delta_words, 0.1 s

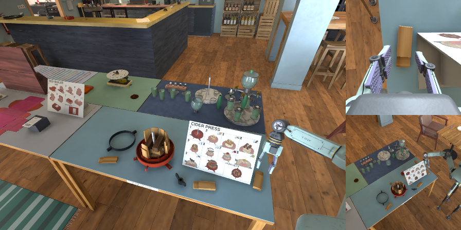R 473 865 609, -27 87 -40, -91 -9 40, 51. Base. Camera 952, -2 62 79, 100 4 0

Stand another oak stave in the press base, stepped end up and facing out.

R left 14 down 27 near 13 tipnear 6 cw 3 tipright 2 B500500500
